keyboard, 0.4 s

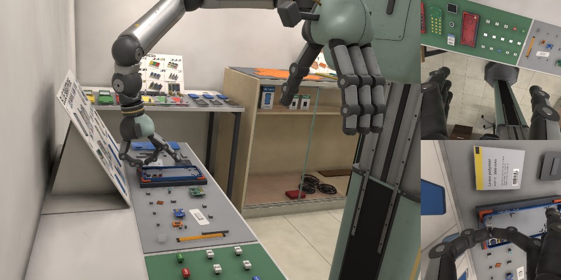R -150 379 915, 22 98 4, 93 -22 30, 2, tips 0 -12 129, 23 91 138, 0 8 131, -23 91 138. L 163 92 482, 0 100 0, -45 0 90, 126, tips 0 76 145, 23 -74 147, 0 -74 147, -23 -74 147. Base. Camera 1282, 3 30 95, 100 -9 0

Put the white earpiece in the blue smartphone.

R> f6 x2
